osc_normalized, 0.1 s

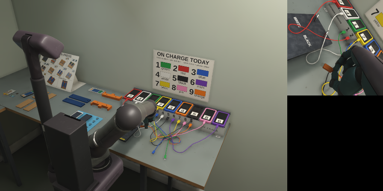R 411 -80 919, -1 -3 -100, 86 51 -2, 0, tips 18 40 107, 19 54 108, 6 45 62, -10 43 56, -22 42 50. Base. Camera -622 -645 1802, 76 43 -49, 49 -87 0

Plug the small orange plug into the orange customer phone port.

[0.063, -0.038, -0.003, -0.009, 0.003, -0.180, 1.00, 0.000, 0.000, 0.000, 0.000, 0.000, 0.000, 0.000, 0.000, 0.000, 0.000, 0.000, 0.000, 0.000, 0.000, 0.000, 0.000, 0.000, 0.000]
